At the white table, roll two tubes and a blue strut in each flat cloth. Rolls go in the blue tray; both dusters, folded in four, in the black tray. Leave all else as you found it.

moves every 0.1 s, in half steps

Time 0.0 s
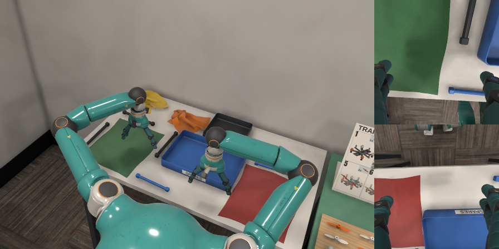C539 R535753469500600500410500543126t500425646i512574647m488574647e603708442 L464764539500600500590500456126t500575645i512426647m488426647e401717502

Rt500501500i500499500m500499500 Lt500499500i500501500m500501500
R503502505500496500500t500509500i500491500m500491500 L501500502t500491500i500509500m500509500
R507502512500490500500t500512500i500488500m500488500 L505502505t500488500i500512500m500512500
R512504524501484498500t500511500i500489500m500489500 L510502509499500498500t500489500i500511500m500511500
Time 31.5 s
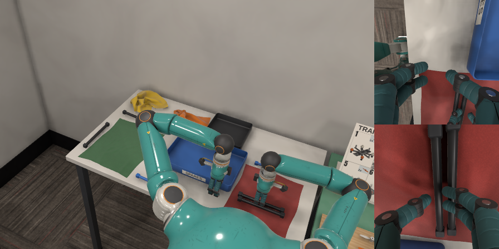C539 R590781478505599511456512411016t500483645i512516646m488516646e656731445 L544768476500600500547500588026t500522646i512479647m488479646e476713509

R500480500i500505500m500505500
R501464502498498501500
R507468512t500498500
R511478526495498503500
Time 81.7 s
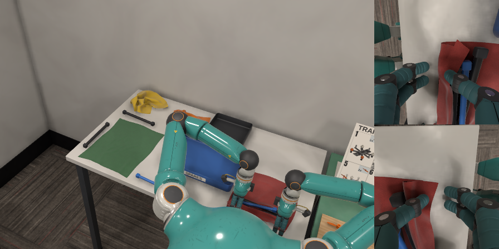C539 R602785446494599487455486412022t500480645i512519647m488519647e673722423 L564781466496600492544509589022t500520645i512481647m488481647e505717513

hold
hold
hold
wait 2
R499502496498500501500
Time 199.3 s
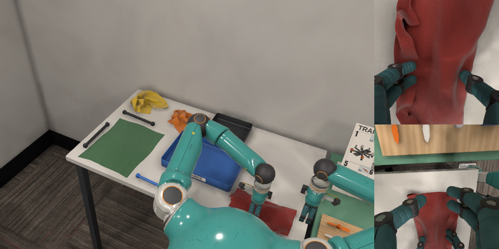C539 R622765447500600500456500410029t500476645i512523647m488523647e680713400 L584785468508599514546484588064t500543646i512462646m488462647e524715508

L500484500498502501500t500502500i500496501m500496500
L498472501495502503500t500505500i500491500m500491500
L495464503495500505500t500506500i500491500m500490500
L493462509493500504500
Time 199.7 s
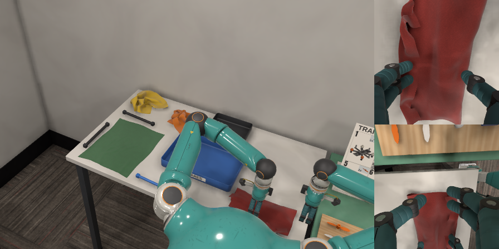C539 R622765447500600500456500410029t500476645i512523647m488523647e680713400 L583780468506599511547487588074t500547646i512456647m488455647e522712508

L487466517490500506500
L478472527490500507500
L471476537488500507500
L469482537490500506500
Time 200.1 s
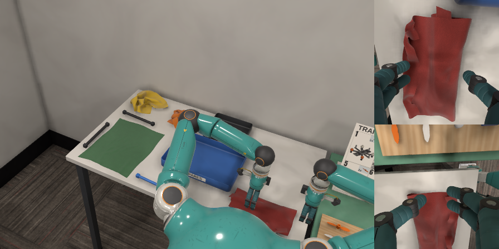C539 R622765447500600500456500410029t500476645i512523647m488523647e680713400 L579774473501600503547496588079t500549646i512453647m488452647e514711510

L472490534493500504500
L481494522495500503500
L493498510
hold
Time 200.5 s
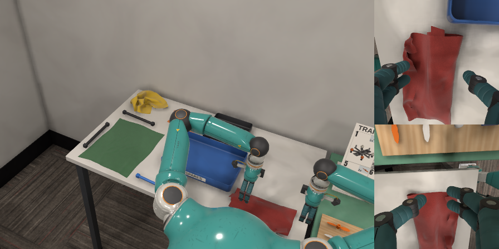C539 R622765447500600500456500410029t500476645i512523647m488523647e680713400 L575772478500600499547501588079t500549646i512453647m488452647e508712511

hold
hold
L509500496t500494500i500505500m500505500
L523502494
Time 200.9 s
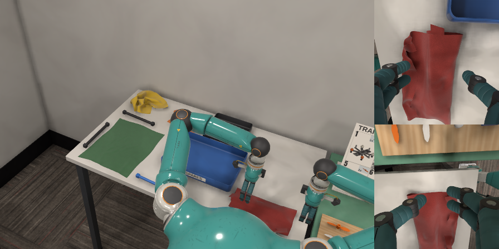C539 R622765447500600500456500410029t500476645i512523647m488523647e680713400 L576772478499600500547501588074t500546646i512455647m488454647e509712511

L534504491m500505500
L541508489501498498500i500503500m500504500
L539512488t500496500i500504500m500504500
L534514489501498498500t500499500i500502500m500502500e536500491
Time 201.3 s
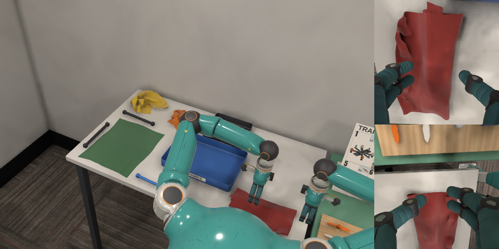C539 R622765447500600500456500410029t500476645i512523647m488523647e680713400 L584774476500600500546500589067t500542646i512458647m488458647e517713510

L530520488500498500500t500495500i500504500m500504500
L526526489t500501500i500499500m500499500
L519534493i500499500m500499500
L512538495
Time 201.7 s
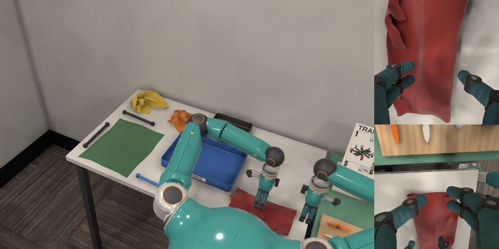C539 R622765447500600500456500410029t500476645i512523647m488523647e680713400 L589779473500600500546500589064t500541646i512460647m488460647e523715509

L507532498
L502524501
hold
L500504500
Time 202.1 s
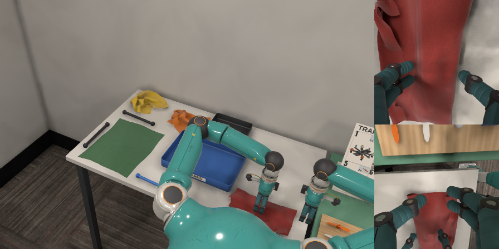C539 R622765447500600500456500410029t500476645i512523647m488523647e680713400 L590785473500600500546500589065t500542646i512459647m488459647e524718509

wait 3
L500502500
L500504500
L500506500
L500506500
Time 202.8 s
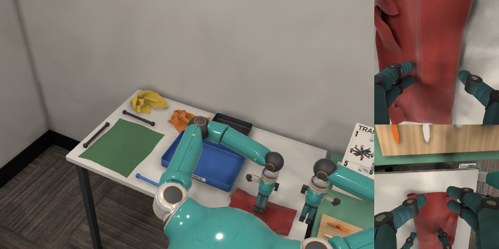C539 R622765447500600500456500410029t500476645i512523647m488523647e680713400 L590785473500600500546500589065t500542646i512459647m488459647e524719509

L500504500
L500504500
L500506500
L500506500
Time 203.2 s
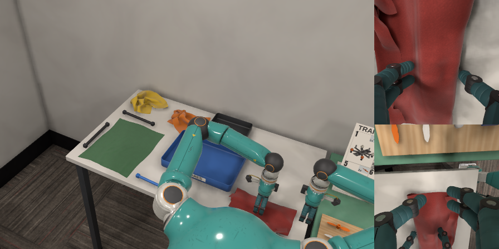C539 R622765447500600500456500410029t500476645i512523647m488523647e680713400 L590786473500600500546500589065t500542646i512459647m488459647e525719509

hold
hold
hold
Lt500495500i500505500m500505500
hold
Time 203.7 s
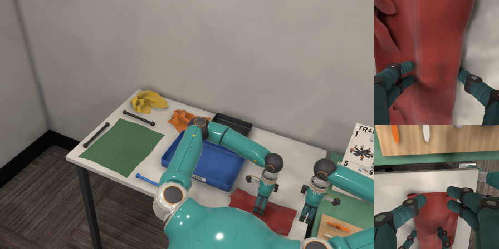C539 R622765447500600500456500410029t500476645i512523647m488523647e680713400 L590787473500600500546500589064t500541646i512460647m488460647e525720509

Lt500495500i500505500m500505500
Lt500495500i500505500m500505500
Lt500495500i500505500m500505500
Lt500495500i500505500m500505500
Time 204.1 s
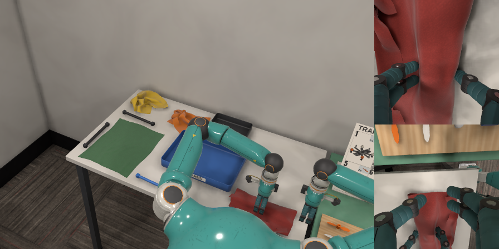C539 R622765447500600500456500410029t500476645i512523647m488523647e680713400 L590787473500600500546500589050t500534646i512467647m488467647e525720509

Lt500494500i500506500m500505500
Lt500494500i500506500m500505500
Lt500494500i500506500m500505500
Lt500497499i500506499m500505500
Lt500498499i500507499m500506500
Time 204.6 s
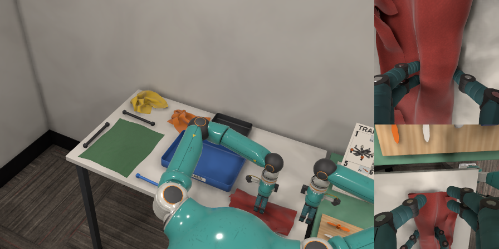C539 R622765447500600500456500410029t500476645i512523647m488523647e680713400 L590787473500600500546500589045t500533646i512470647m488470647e525719509

hold
Lt500498499m500506499
Lt500498499i500506499m500507499
Lt500499499i500506499
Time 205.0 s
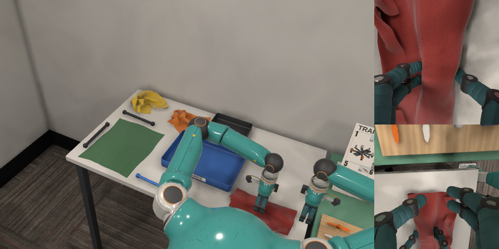C539 R622765447500600500456500410029t500476645i512523647m488523647e680713400 L590787473500600500546500589045t500535646i512473647m488473647e525720509

Lt500499500i500506500
Lt500499500i500506500m500506500
Lt500499500i500506500m500506500
Li500507499m500506499
Lt500499499i500508499m500507499
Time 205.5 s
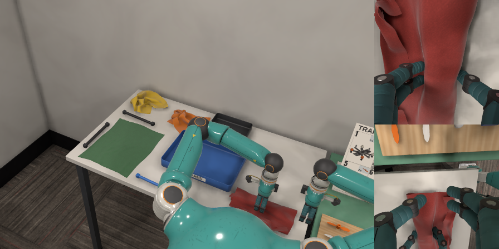C539 R622765447500600500456500410029t500476645i512523647m488523647e680713400 L590787473500600500546500589045t500538646i512476648m488476648e525719509

Lt500499500i500508499m500507499
Lt500499500i500508499m500507499
Lt500499500i500508499m500507499
Lt500500499i500503499
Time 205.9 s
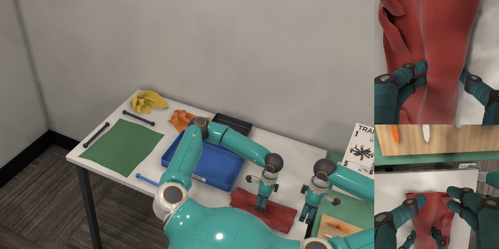C539 R622765447500600500456500410029t500476645i512523647m488523647e680713400 L590787473500600500546500589045t500542646i512480648m488480647e525719509

Lm500507500
Lt500499500
Lt500499500m500507499
Li500502499m500504498
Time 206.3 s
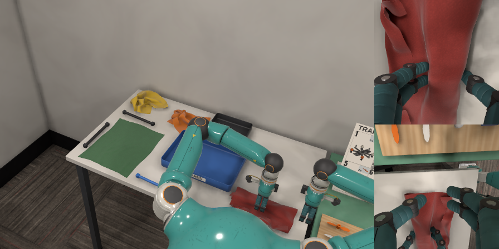C539 R622765447500600500456500410029t500476645i512523647m488523647e680713400 L590787473500600500546500589045t500544645i512481647m488482648e525719509

Lt500491500i500507498m500508497
Lt500483498i500511496m500513495
Lt500479497i500514495m500516494
hold
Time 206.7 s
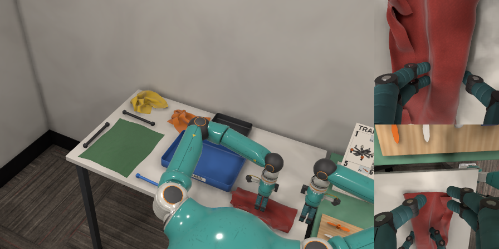C539 R622765447500600500456500410029t500476645i512523647m488523647e680713400 L590786473501600500546499589039t500542645i512485646m488486646e525719509

Lt500483498
Lt500489499i500507498m500508498
Lt500494500i500502500m500504500
Lt500496500i500501501m500503501
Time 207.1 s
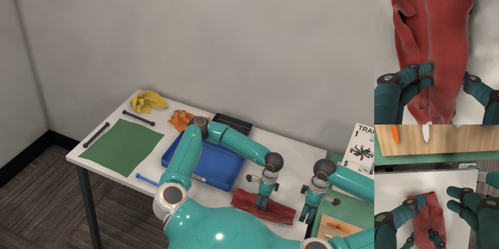C539 R622765446500600500456500410029t500476645i512523647m488523647e680713400 L590785473501600500546499589034t500539645i512488645m488488645e524719509

Lm500504500
Li500503500
Lt500495500
Lm500505499
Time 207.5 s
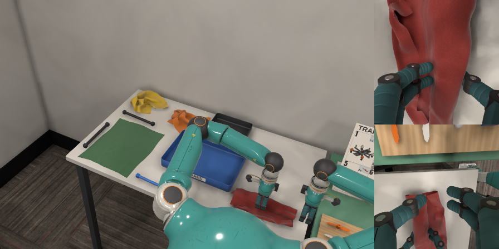C539 R622765447500600500456500410029t500476645i512523647m488523647e680713400 L590786473501600500546499589034t500539645i512487646m488488646e525719509

hold
hold
hold
hold
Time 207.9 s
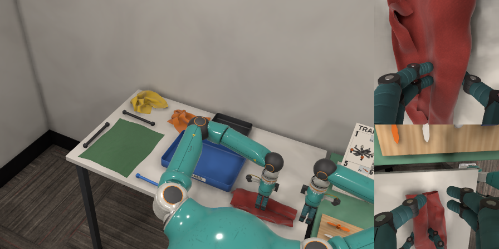C539 R622765447500600500456500410029t500476645i512523647m488523647e680713400 L590786473501600501546499589034t500539645i512487646m488488647e525719509

hold
hold
hold
hold
hold
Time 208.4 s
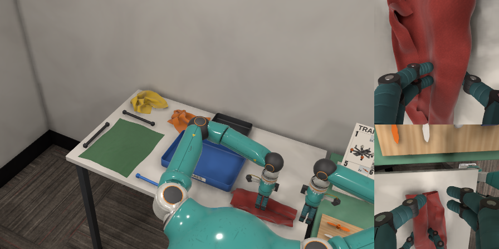C539 R622765447500600500456500410029t500476645i512523647m488523647e680713400 L590786473501600501546499589034t500539645i512487646m488488647e525719509

hold
hold
hold
hold
hold
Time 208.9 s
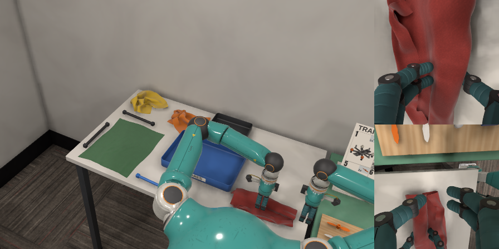C539 R622765447500600500456500410029t500476645i512523647m488523647e680713400 L590786473501600501546499589034t500539645i512487646m488488647e525719509

hold
hold
hold
hold
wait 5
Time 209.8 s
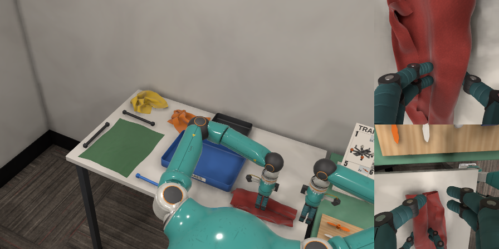C539 R622765447500600500456500410029t500476645i512523647m488523647e680713400 L590786473501600501546499589034t500539645i512487646m488488647e525719509

hold
hold
hold
hold
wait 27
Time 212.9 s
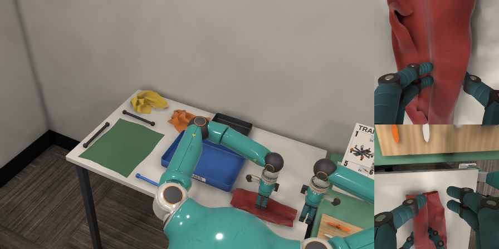C539 R622765447500600500456500410029t500476645i512523647m488523647e680713400 L590786473501600501546499589034t500539645i512487646m488488647e525719509

hold
hold
hold
hold
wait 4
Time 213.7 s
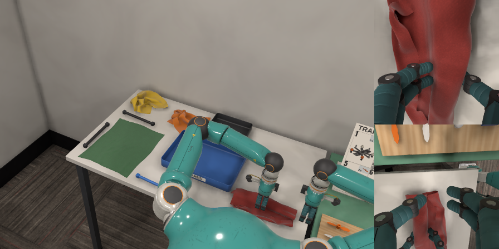C539 R622765447500600500456500410029t500476645i512523647m488523647e680713400 L590786473501600501546499589034t500539645i512487646m488488647e525719509

hold
hold
hold
hold
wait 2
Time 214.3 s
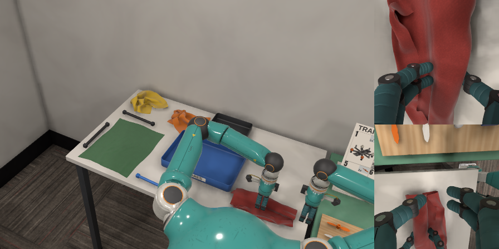C539 R622765447500600500456500410029t500476645i512523647m488523647e680713400 L590786473501600501546499589034t500539645i512487646m488488647e525719509

hold
hold
hold
hold
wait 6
